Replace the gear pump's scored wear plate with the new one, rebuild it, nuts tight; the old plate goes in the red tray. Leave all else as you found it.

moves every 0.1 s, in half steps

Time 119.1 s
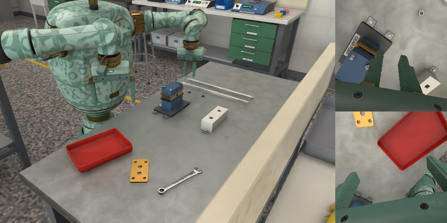C531 R457603447500600500401500485110e387552431 L526618535501600500595499468025e540571606

L453498466500600500500
L456502469500596500500e501530454
L471510479500580500500e498556467
L484520491500560500500e493582474
L494528497500532500500e492576484
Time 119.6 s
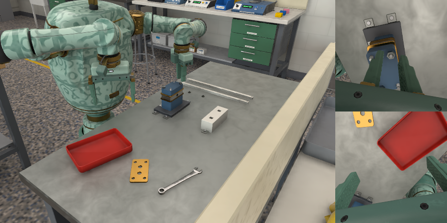C531 R457603447500600500401500485110e387552431 L517620528501600500543499410025e540583595

L497526499
L500514500
L499504503
hold
L500500500
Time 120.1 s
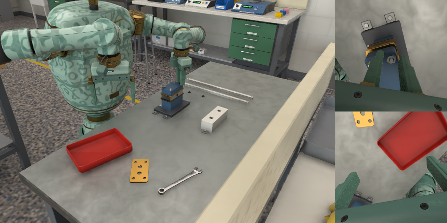C531 R457603447500600500401500485110e387552431 L517624528501600499539499408025e539588595

L500500500500500500475
hold
hold
hold
L498498501500492500500
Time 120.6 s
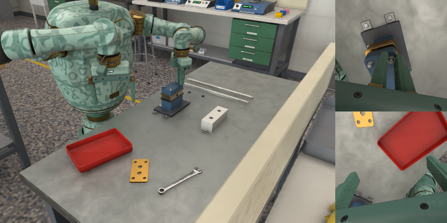C531 R457603447500600500401500485110e387552431 L517624528501600500539499408012e539588595

L500498500500452500500
L500498500498408501500
L500498500500388500500
L500498500500384500500
L500498500500384500500
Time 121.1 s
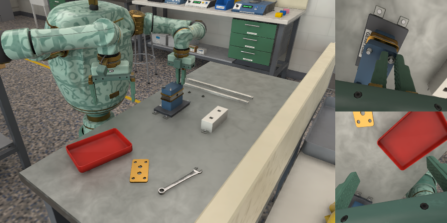C531 R457603447500600500401500485110e387552431 L517624528501600500593499463012e540581596

L500498500499384498500
L500498500502384499500
L500498500500384500500
L500498500500384500500
L501498502499384498500
